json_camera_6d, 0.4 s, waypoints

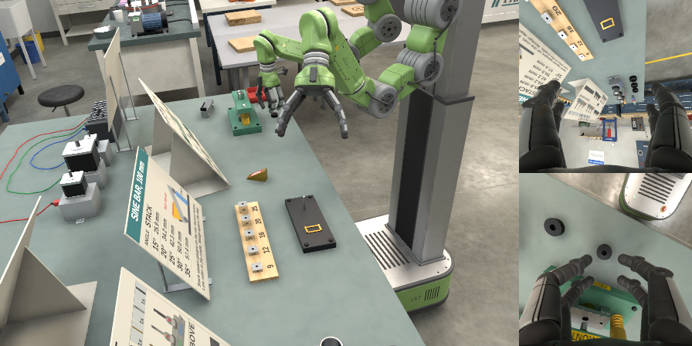R 44 -267 1688, 8 84 54, 58 40 -71, 36, tips 19 -26 147, 18 26 146, -18 26 147, -18 -26 147. L 121 -97 976, -7 99 -11, 97 5 -22, 126, tips 18 74 147, 18 -74 147, -18 -74 147, -18 74 147. Base. Camera 737, -8 -84 -54
{"right": {"position": [0.044, -0.267, 1.688], "rotation": [0.812, -0.370, 0.451, 0.578, 0.401, -0.711], "gripper": 0.036, "thumb": [0.019, -0.026, 0.147], "index": [0.018, 0.026, 0.146], "middle": [-0.018, 0.026, 0.147], "ring": [-0.018, -0.026, 0.147]}, "left": {"position": [0.121, -0.097, 0.976], "rotation": [0.217, 0.125, 0.968, 0.973, 0.048, -0.225], "gripper": 0.126, "thumb": [0.018, 0.074, 0.147], "index": [0.018, -0.074, 0.147], "middle": [-0.018, -0.074, 0.147], "ring": [-0.018, 0.074, 0.147]}, "base": [0.000, 0.000, 0.000]}

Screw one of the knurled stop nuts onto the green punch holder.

{"right": {"position": [0.047, -0.237, 1.709], "rotation": [0.812, -0.371, 0.451, 0.578, 0.401, -0.711], "gripper": 0.036, "thumb": [0.019, -0.026, 0.147], "index": [0.018, 0.026, 0.147], "middle": [-0.018, 0.026, 0.147], "ring": [-0.018, -0.027, 0.147]}, "left": {"position": [0.121, -0.097, 0.976], "rotation": [0.217, 0.125, 0.968, 0.973, 0.048, -0.225], "gripper": 0.126, "thumb": [0.018, 0.074, 0.147], "index": [0.018, -0.074, 0.147], "middle": [-0.018, -0.074, 0.147], "ring": [-0.018, 0.074, 0.147]}, "base": [0.000, 0.000, 0.000]}
